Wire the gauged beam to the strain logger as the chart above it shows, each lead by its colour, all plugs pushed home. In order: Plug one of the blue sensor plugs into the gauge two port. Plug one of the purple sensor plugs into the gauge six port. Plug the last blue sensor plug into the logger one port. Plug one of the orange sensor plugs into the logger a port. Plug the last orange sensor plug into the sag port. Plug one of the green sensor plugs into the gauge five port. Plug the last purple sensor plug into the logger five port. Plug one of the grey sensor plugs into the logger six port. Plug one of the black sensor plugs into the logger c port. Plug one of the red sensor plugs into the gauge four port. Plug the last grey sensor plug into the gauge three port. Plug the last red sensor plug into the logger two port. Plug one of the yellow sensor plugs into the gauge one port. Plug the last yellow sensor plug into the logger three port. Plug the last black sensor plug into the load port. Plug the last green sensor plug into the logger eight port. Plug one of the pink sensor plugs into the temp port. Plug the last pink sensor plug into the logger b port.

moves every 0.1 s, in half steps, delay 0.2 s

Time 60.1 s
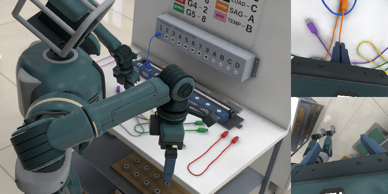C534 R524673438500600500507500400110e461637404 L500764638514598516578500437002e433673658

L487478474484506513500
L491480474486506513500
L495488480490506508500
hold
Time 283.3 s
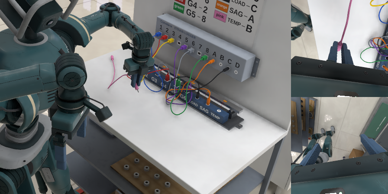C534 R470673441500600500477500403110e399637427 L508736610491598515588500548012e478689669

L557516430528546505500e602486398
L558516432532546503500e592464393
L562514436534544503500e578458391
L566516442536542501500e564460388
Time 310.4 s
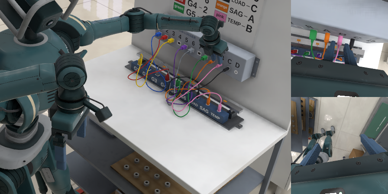C534 R470673441500600500477500403110e399638427 L591720647535588533570500428025e501683650

L419450529513524483500
L413460533513526483500
L411472537513526483500
L413480539511526482540
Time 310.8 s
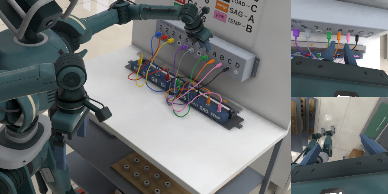C534 R470673441500600500477500403110e399638427 L576707651549580534558499419025e487681664

L413486541511526482540
L411492541511526482540
L411498541509526480540e343494518
L415506541507526480540e344500500
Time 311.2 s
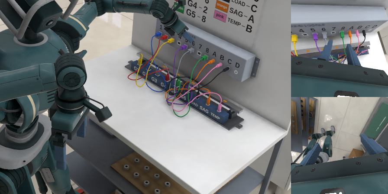C534 R470673441500600500477500403110e399638427 L558703659565570530542500409042e460680676

L423514539505526482540e355502485
L433524534505522484535e375504477
L455530522503516486500
L476532513502510492500
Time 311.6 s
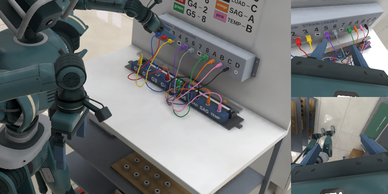C534 R470673441500600500477500403110e399638427 L541705668579558519524500403070e427679677

L492522504
L498510502
L500502500500500500500
hold
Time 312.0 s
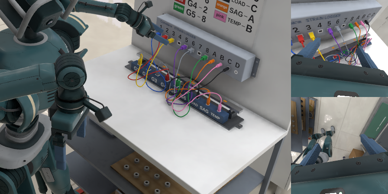C534 R470673441500600500477500403110e399637427 L536710670583553515518500402100e415680673

hold
L500500500
hold
hold
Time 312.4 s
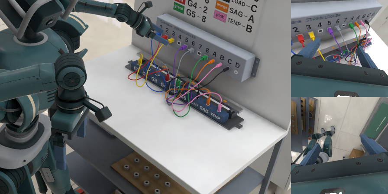C534 R470673441500600500477500403110e399637427 L536710670583553515518500402100e415680673

hold
hold
hold
hold
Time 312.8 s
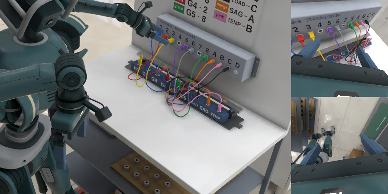C534 R470673441500600500477500403110e399637427 L536710670583553515518500402100e415680673

done
